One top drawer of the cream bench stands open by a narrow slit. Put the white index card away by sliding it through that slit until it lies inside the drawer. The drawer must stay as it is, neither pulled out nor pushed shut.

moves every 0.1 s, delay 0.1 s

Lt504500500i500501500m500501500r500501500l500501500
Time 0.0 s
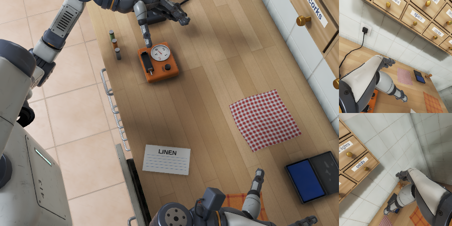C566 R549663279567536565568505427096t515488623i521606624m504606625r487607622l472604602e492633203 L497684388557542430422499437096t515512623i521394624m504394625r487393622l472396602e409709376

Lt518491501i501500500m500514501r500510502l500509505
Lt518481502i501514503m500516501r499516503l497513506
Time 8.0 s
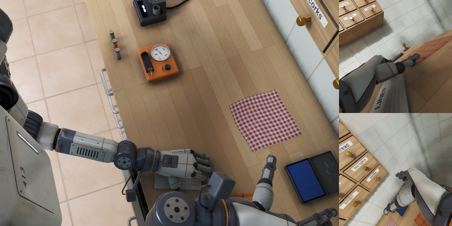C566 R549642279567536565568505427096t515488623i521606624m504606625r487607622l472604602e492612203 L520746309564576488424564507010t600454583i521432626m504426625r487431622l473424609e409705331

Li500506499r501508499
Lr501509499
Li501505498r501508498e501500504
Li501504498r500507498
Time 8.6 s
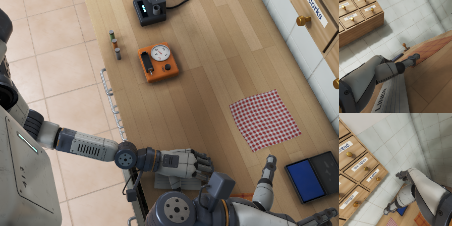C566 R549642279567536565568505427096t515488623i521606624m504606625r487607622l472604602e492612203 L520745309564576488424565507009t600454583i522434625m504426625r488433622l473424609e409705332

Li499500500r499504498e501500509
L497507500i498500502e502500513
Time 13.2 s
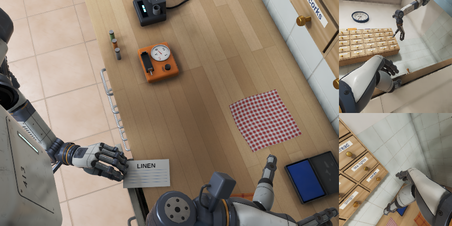C566 R549642279567536565568505427096t515488623i521606624m504606625r487607622l472604602e492612203 L464743312586534462463593498021t515471624i521435625m504435625r488432621l472430609e393696358

L507500499t500501500
hold
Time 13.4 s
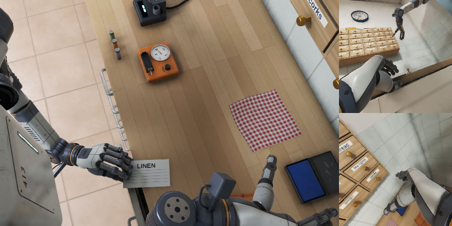C566 R549642279567537565568505427096t515488623i521606624m504606625r487607622l472604602e492612203 L467743311586534462463593498024t515473625i521434625m504434626r488432621l472430609e394696358

hold
hold
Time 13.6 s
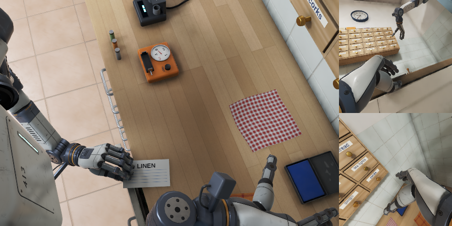C566 R549642279567536565568505427096t515488623i521606624m504606625r487607622l472604602e492612203 L468743311586534462463593498025t515473624i521434625m504434626r488432621l472430609e394696358

Lt500495500i500505500m500506500r500504500l500505500
hold
Lt500495500i500506500m500506500r500504500l500505500
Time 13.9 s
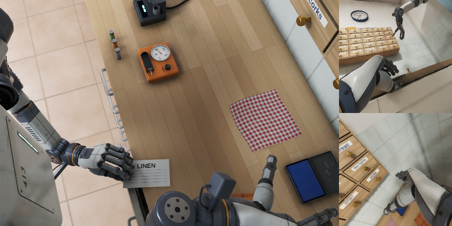C566 R549642279567536565568505427096t515488623i521606624m504606625r487607622l472604602e492612203 L468743311586534462463593498020t515471624i521436626m504436626r488434621l472433609e394696358

Lt500495500i500506500m500506500r500504500l500505500
Lt500496500i500506500m500506500r500504500l500505500
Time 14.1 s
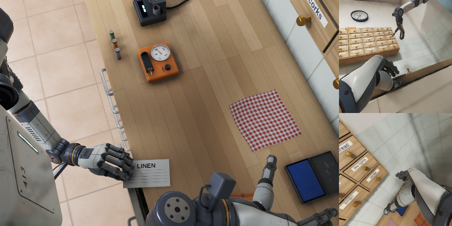C566 R549642279567536565568505427096t515488623i521606624m504606625r487607622l472604602e492612203 L468743311586534462463593498013t515468624i521439626m504440626r488437621l472436609e394696358

Lt500496500i500506500m500506500r500504500l500505500
Lt500495500i500506500m500506500r500505500l500505500
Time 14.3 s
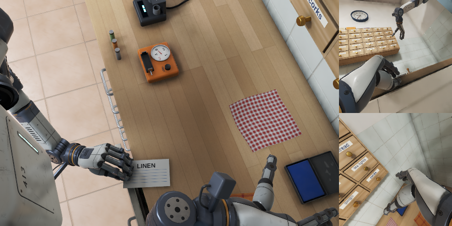C566 R549642279567536565568505427096t515488623i521606624m504606625r487607622l472604602e492612203 L468743311586534462463593498007t515465624i521443626m504444626r488439621l472439609e394696358

Lt500495500i500506500m500501500l500505500
Lt500496499i500503499m500502499r500511500l500508500
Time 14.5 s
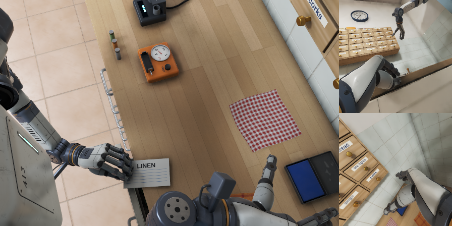C566 R549642279567536565568505427096t515488623i521606624m504606625r487607622l472604602e492612203 L468743311586534462463593498003t515464625i521447626m504445627r488442621l472442609e394696358

Lt501491496i500504497m500505497r500509500
Lt502485493i500506496m500507496r500503499l501504500
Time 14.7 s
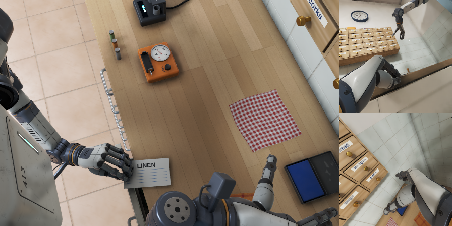C566 R549642279567536565568505427096t515488623i521606624m504606625r487607622l472604602e492612203 L468743311586534462463593498001t515464625i521449625m504445626r487445623l471447610e394696358

L500502500500500500500t502483493r501506497
L500497500500500501500i499506498
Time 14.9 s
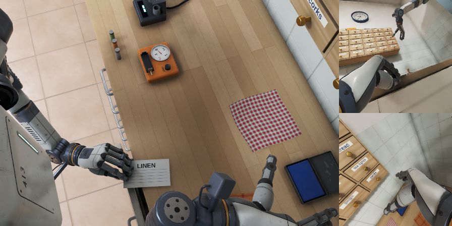C566 R549642279567536565568505427096t515488623i521606624m504606625r487607622l472604602e492612203 L468743311586533462463593499000t515462624i521450624m504446625r487445623l471448610e394696358

L499488499500499503500m501506497r501504498
L498479498500499503500m501506498l501502499
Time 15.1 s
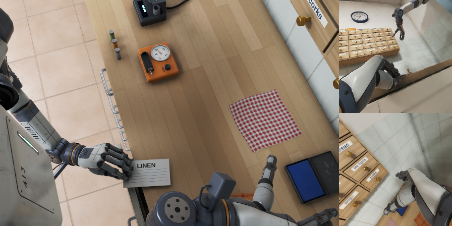C566 R549642279567537565568505427096t515488623i521606624m504606625r487607622l472604602e492612203 L468741311586534463463593499000t515462624i521450624m503447625r487447622l472449610e394696358

L497472498500498503500
L497469498500498504500
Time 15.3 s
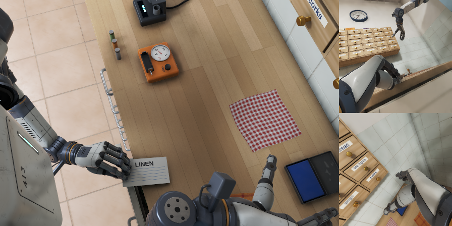C566 R549642279567536565568505427096t515488623i521606624m504606625r487607622l472604602e492612203 L467736311586536464461592499000t515461623i520449625m504448625r488448621l473450609e391693361

L496468498500498504500e485482517
L494471496501497506500t501486495i500508496m500503498
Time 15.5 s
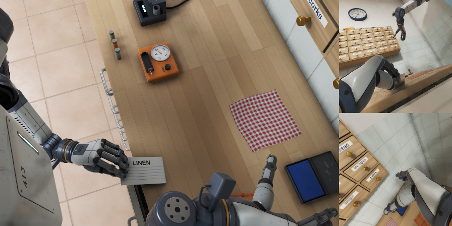C566 R549642279567536565568505427096t515488623i521606624m504606625r487607622l472604602e492612203 L467730310585539465457590498000t516461623i520449625m504449625r488449621l473450609e387690364

L490478491501496510500
L487484488501494513500
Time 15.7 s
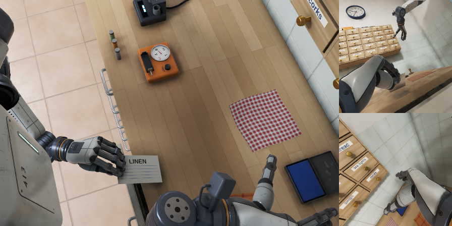C566 R549642280567537565568505427096t515488623i521606624m504606625r487607622l472604602e491612203 L465724309583545468452588498000t516460623i521448625m504449625r488449621l473450609e383686367

L486489486502493514500
L486491486502494514500
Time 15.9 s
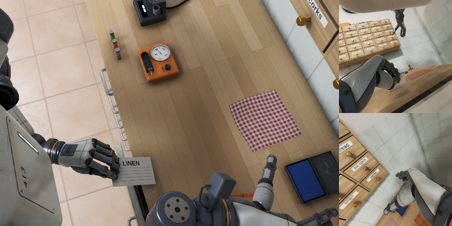C566 R549642279567536565568505427096t515488623i521606624m504606625r487607622l472604602e491612203 L461721306579556473441581496000t516460623i521448625m504448625r488449621l473450609e375681365

L487492487501494513500
L489494489501495510500
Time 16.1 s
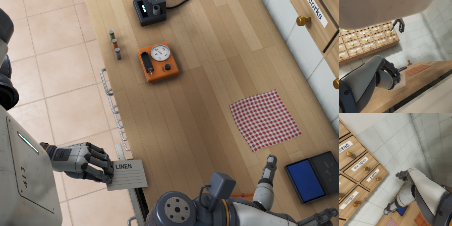C566 R549642279567536565568505427096t515488623i521606624m504606625r487607622l472604602e491612203 L458720303575562476435576495000t516460623i521448625m504448625r488449621l473450609e373680364

L492496492501497507500t500487496i499509497
L496498496501498505500
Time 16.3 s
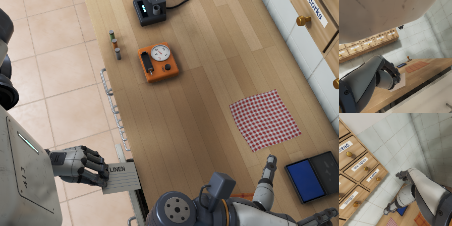C566 R549642279567536565568505427096t515488623i521606624m504606625r487607622l472604602e491612203 L456719301571567479430571493000t516460623i521448625m504448625r488449621l473450609e368678360

hold
hold
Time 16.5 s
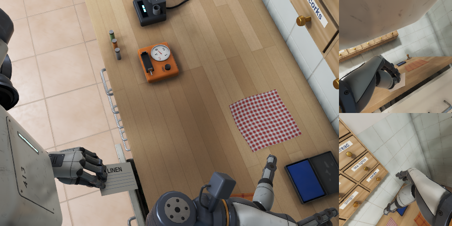C566 R549642279567536565568505427096t515488623i521606624m504606625r487607622l472604602e491612203 L455719301569570480428569493000t516460624i521448625m504448625r488449621l473450609e366677358

hold
L501503501496500501500
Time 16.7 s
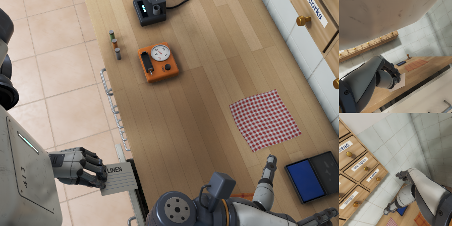C566 R549642279567536565568505427096t515488623i521606624m504606625r487607622l472604602e491612203 L455719301569570480428569493000t516460624i521448625m504448625r488449621l473450609e366676358

L501506501493500502500
L502508502491500502500
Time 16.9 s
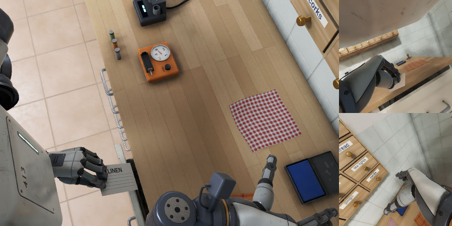C566 R549642279567536565568505427096t515488623i521606624m504606625r487607622l472604602e491612203 L455720301568570478427568490000t516460624i521448625m504448625r488449621l473450609e366677358

L503510502490500503500
L503513502492500502500t499487495i499510496m500502499
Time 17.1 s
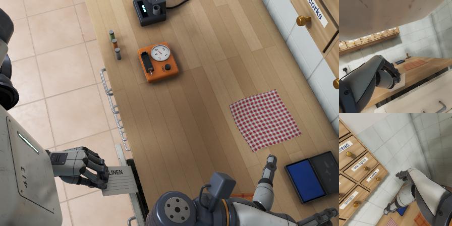C566 R549642279567536565568505427096t515488623i521606624m504606625r487607622l472604602e491612203 L456722301567569473426566485000t516460624i521448625m504448625r488449621l473450609e368677359

L503515502
L504514502499499501500
